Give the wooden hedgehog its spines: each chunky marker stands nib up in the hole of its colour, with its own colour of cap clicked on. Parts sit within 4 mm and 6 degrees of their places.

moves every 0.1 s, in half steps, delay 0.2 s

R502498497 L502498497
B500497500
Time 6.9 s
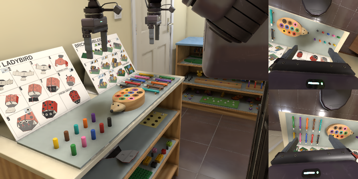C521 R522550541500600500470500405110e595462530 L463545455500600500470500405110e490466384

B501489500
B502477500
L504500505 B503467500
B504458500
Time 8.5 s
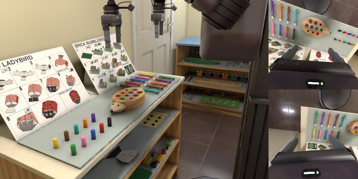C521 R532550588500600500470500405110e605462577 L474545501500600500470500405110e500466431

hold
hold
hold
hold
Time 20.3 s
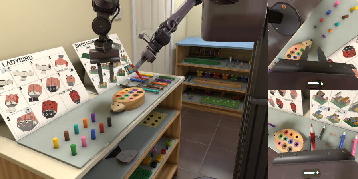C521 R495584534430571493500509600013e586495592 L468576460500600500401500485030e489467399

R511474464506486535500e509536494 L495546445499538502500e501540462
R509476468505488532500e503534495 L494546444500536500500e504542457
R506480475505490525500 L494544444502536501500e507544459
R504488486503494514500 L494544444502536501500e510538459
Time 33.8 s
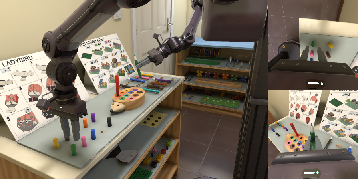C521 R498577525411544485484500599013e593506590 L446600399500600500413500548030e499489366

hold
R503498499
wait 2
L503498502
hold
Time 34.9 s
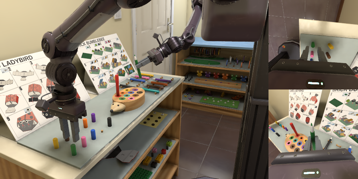C521 R497577524411543485484500599013e591508590 L446600400500600500412500548030e499490367

R472504403496492514500e421566461 L501536498
R474504397497492515500e420568451 L502528501
R474506400497492515500e430566443 L504520500500500500470
R465506406497492515500e438558438 L504510500
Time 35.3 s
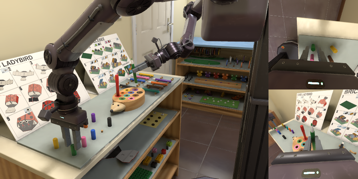C521 R491578504408534480478500598013e574523581 L446609400500600500413500548030e497494369

R458508418496494514500e445548438
R462520449496496509500
R473530480500496504500
R485526497
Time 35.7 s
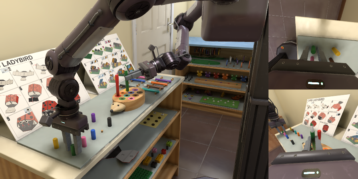C521 R483580484406524474473500596013e563534568 L446611400500600500413500548029e497495370

R499520502
R503520502
R503518502
R503510502
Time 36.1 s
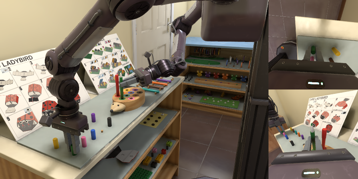C521 R480586483406523473472500596013e562536566 L446611400500600500413500548015e497494370

hold
hold
hold
hold
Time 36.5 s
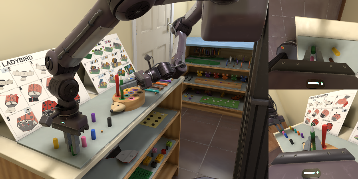C521 R480588483406523473472500596013e562537565 L446611400500600500412500548015e497494370

hold
R504498505
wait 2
R505516503 L503482502
R505530503 L503464502
R503530502 L503452502
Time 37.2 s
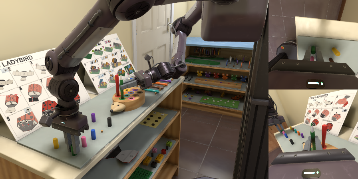C521 R479588483406522473472500596013e562537565 L446611400500600500413500548015e497494369

R503522502500500500513 L503444502
R503512502 L507442512
L512444522e502474497
L516452534500500500500e499476502
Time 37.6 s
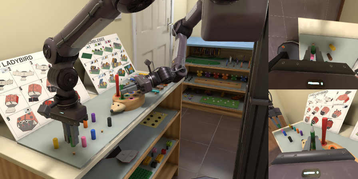C521 R480594483406522473472500596013e563539563 L446601400500600500412500548015e499490366

L519462544
R506496502 L522472550
R512492503500502500500 L525478554
R532488509499504494500 L526480555
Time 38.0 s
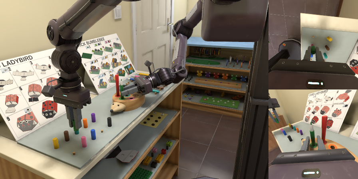C521 R480595483406522473472500596026e563539563 L450590408500600500412500548015e500485366

R549484517499506487500 L526478555
R554484530498510477500e521474537 L526478555
R553488539496514469506e523466541 L525480554
R544496550496514469500e528462545 L525480554
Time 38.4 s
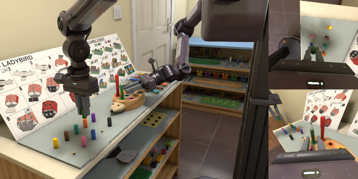C521 R486592485407527475475502597026e566538566 L454587419500600500412500548015e498484368

R535504556496514469500 L525480554
R530506560496516466500 L525480554
R529506562496516466500 L525480554e484490532
R530508560496514466500 L525480554e483488537
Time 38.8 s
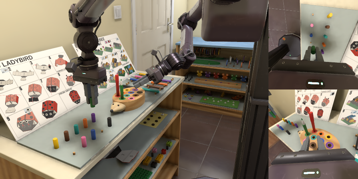C521 R496592497415551485488510599032e574527579 L460582432500600500412500548015e494483375

R530508560496514466500 L525480554e484492535
R530508560496514466500 L526480552e485496538
R530508560496514466500 L526480552e486494541
R532508561497514465500 L524482551e486494543
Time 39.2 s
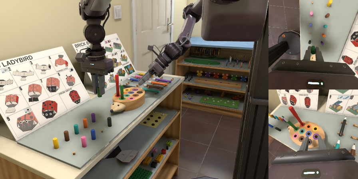C521 R502594511430571492503515599032e583515586 L465578445500600500412500548015e491481382

R532508561497516465500 L524482551e489480543
R532508561497516465500 L525482554e490474548
R533510559497514465500 L525484554e491484551
R530508560497514465500 L525488554e491492547
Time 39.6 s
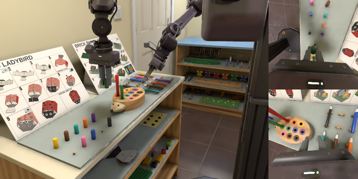C521 R509595525449586497519515597032e586509589 L470574457500600500412500548015e489477392

R531508558497516465500 L526492552
R532508557497516465500 L526494552
R532508557496514466500 L526496552e497490553
R530506557496514466500 L524496551e501482558
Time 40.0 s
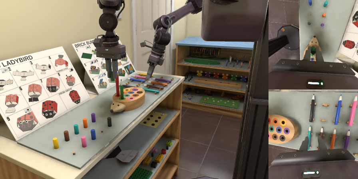C521 R515597539473596499533510594032e585506590 L475571469500600500412500548015e487476403

R531506556496514466500 L522498547e501492553
R525504547497512472500 L518500538e500504540
R519502536498510477500 L513500528e500504529
R511500516500506486500 L509500513
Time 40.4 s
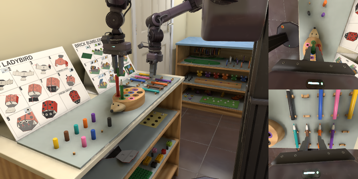C521 R521598551495600498544504590032e583505590 L480571480500600500412500548015e487473412

hold
R502498497
hold
hold
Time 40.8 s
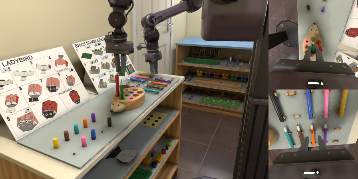C521 R523599556506600497549500587032e581505589 L481571484500600500412500548015e487474415

hold
R499500497 L500500496
hold
R500500496
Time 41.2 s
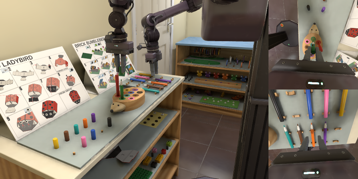C521 R523599556506600497549500587032e581505589 L481571484500600500412500548015e487474415

hold
hold
hold
R506518494495500492500 L500512496
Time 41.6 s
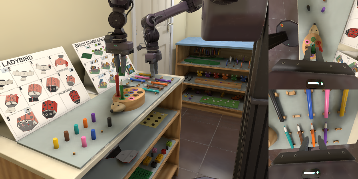C521 R523599556506600497549500587032e580505589 L481571483500600500412500548015e487474415

R511540490491500485500 L502524494
R509546489490500482500 L500530496
R509542489491500485500 L499532497
R510534492 L502530497
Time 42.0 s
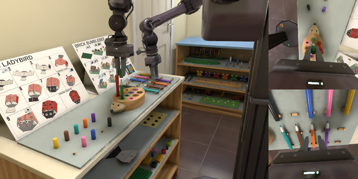C521 R525606555516598491549500587032e575509587 L481576483500600500412500548015e487476415

R509524497499500497468 L504526498
R507512497 L504524498
R502502497 L502524497
L499522497
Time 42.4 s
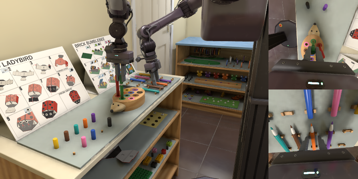C521 R526613554520597489549500587032e573512585 L481583483500600500412500548015e486480417

L502524494
L503526492
hold
hold
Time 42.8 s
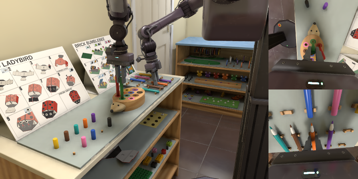C521 R527612554520597489549500587013e573512585 L481583483499600500412499548015e486481417

hold
hold
R497478498502498508500 L503512492
R497456498502494516500 L503502492500500500511
R494448494504490524500 L503500495
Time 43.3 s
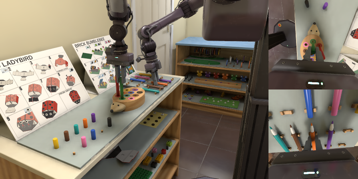C521 R526611554517598490548501588013e575511586 L481583483500600500413500548015e486481417

R494452487507488530500 L503500495
R487458480507486533500
R480464475506486535500 L503498495
R477470473504486534500 L502494497
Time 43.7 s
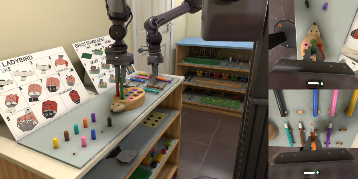C521 R524600552496600495539506592013e586505590 L481583483500600500413500548015e486481416

R474474471504486534500 L499484497
R472474470506486535500 L499464494e504472498
R473474468506486535500 L495450490500500500504e504468491
R473474468506484535500 L476472468e501482472
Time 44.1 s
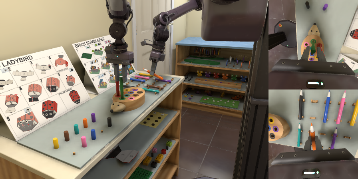C521 R517594546471596497526511596013e594502591 L481579483500600500412500548026e486478416

R473476468506484535500 L456508443
R471476467506486535500 L446530432
R471474467506486535500 L444540433
R473474468506486535500 L445542434
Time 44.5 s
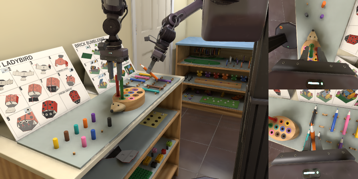C521 R511589539447585496512511599013e600501591 L473579473500600500412500548030e486477407

R474474471506486535500 L449542436
R475474469505486537500 L449542436
R473474468505484537500 L447542435e500516481
R472472470508484536500 L448540433
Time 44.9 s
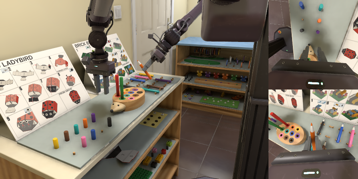C521 R505583532428569493498509600013e603502590 L460589458500600500413500548030e486482399

R474474471506486535500 L449540436
R479478474505490529500 L456536446
R483480479505492525500 L468524461e502528494
R491488487502494516500 L484512477e500524493
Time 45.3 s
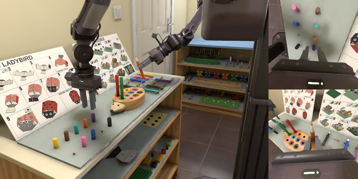C521 R499578526414549487486502599013e600508589 L449598445500600500413500548030e487486396

R500496496501498506500
hold
hold
hold
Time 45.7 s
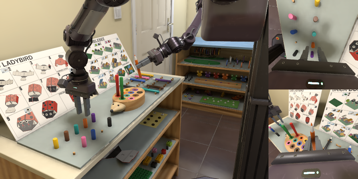C521 R498577525411544486484499599013e600510589 L447599442500600500412500548030e487488394

hold
R483502475498496506500e470520495 L503518499
R463506450497492512500e447544487 L506536499
R450508434496492517500e435562475 L504542498
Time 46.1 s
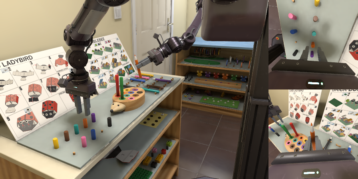C521 R497577523411542484483500598013e597512588 L447601442500600500412500548030e487489395

R443508425494490520500 L501536498
R445510424494488520500 L502528497
R450512430497490519500 L503520499500500500470
R469518452499494513500 L503510499
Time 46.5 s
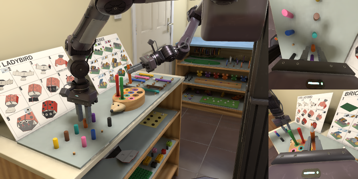C521 R484580507407528476475501597013e584526582 L447609442500600500412500548030e487494397

R486526477
R497524493
R503520499
R503518499
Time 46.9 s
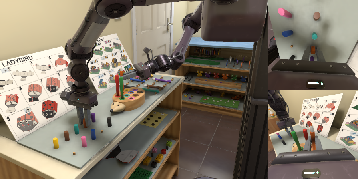C521 R479584501406522473472500596013e578532576 L447611442500600500413500548016e487495397

R503516499
R502510501 L503500499
hold
hold
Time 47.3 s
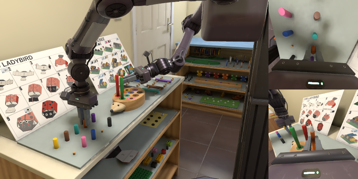C521 R479588501406522473472500596013e578534574 L447611442500600500412500548015e487495397

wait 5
R502514501 L503488502
R502530501 L504474500
R503530499 L501462498
R503520499500500500513 L502458501
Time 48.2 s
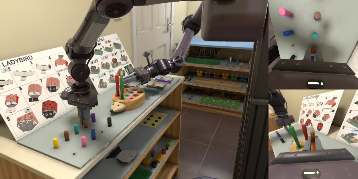C521 R479591501406523473472500596013e577536573 L447609442500600500412500548015e487494396

R503510499 L505454503
L506450506
L510452514
L515456521
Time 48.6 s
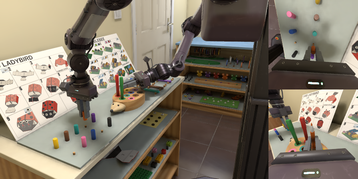C521 R479595501406522473472500596025e577537572 L447600443500600500412500548015e487488393

R506496502 L518462528e498480511
R512494503 L522470533e497482519
R526490507499504494500 L524474537
R538486511499506487500 L526478538
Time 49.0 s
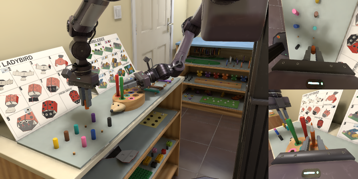C521 R480594501406523473472500596026e578537573 L450591448500600500412500548015e487484395

R542486513498510477500e517470525 L526480538
R538488515496514469506 L524478540
R532488516496516466500 L526478538
R531490518497516467500 L526480538
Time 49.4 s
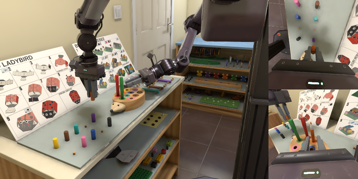C521 R487592503409535478479505598026e583531578 L455586457500600500413500548015e486482399

R531492522497514467500 L524480537
R530492524496514466500 L524480537
R529492526496514466500 L524478540
R527492525496514466500 L526478538
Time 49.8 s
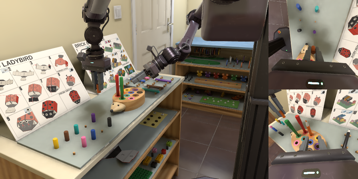C521 R494590508419557487492511599032e586524583 L461582465500600500412500548015e486481404

R526494526496514469500 L524480537
R526494526496514469500 L523482534
R525496523496514469500 L522482533
R525496523496514469500 L522482533e503488533
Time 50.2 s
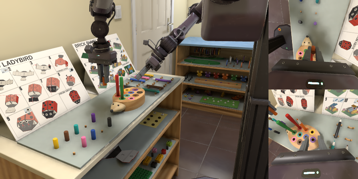C521 R500588514434575493507515599032e588518586 L466577474500600500412500548015e486479409

R526498526497514467500 L523482534
R528500527497514465500 L526484538
R525504528497516465500 L526486541
R525510528497516465500e453494491 L527488539
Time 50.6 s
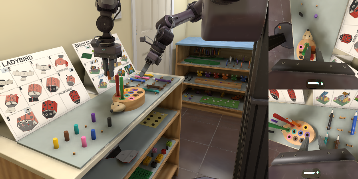C521 R505587521452588497521514597032e581518585 L470574483500600500413500548015e486477416

R521518523495514463500e449482494 L526490538
R515524521495514463500e446478491 L526492541e509494541
R508530517497516465500e444480488 L526496538e513486542
R504534512496516466500e440480483 L522498533e513488539
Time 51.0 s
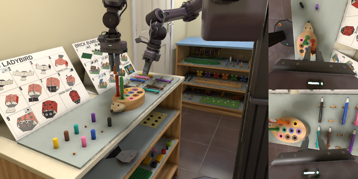C521 R509590527477597499535510593032e571515584 L476571492500600500412500548015e488476425

R500530507496514469500e441480481 L519498526
R496524502497510475500e448486478 L516498520
R498514499498506484500e466494483 L511500509
R501504498 L505500503
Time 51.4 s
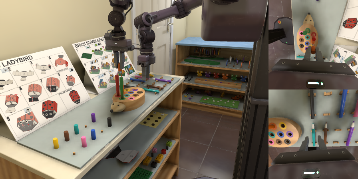C521 R509597531501600497547502588032e559511580 L480571500500600500412500548015e490475431

hold
R501498498502500501500
L502498497
hold
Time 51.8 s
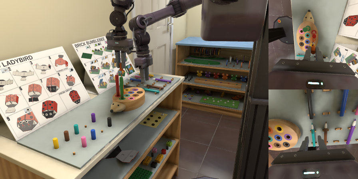C521 R509599531506600496549501587032e558510579 L481571501500600500412500548015e490475432

hold
R502498497500500500500 L500498496
R500498496 L499498494
hold
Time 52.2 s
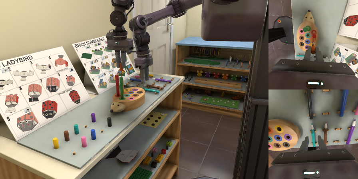C521 R509599531506600497549500587032e558511579 L481571501500600500412500548015e490475432

hold
R502502497498500499500 L502500497
R507520493495500492500e485502490 L502510497
R511540490493500486500e473502483 L502524497
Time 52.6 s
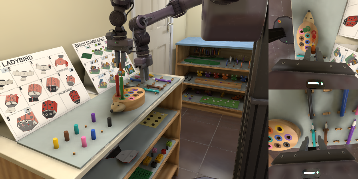C521 R509599530506600496549500587032e558511579 L481571500500600500412500548015e490475432

R510546492490500482500e470500480 L500530496
R510542492491500485500e470498480 L500532496
R509532494495500492500 L502530497
R508524495499500497468 L504528498
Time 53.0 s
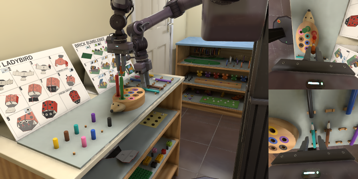C521 R511608529517598490549500587032e552511575 L480577500500600500412500548015e490479432

R508514495 L502524497
R504502498 L502522497
L501520498
L503524495
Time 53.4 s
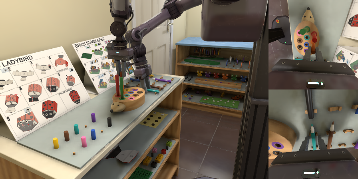C521 R512612528520597489549500587032e551512574 L481583500500600500412500548015e489482433

L502524494
hold
hold
hold
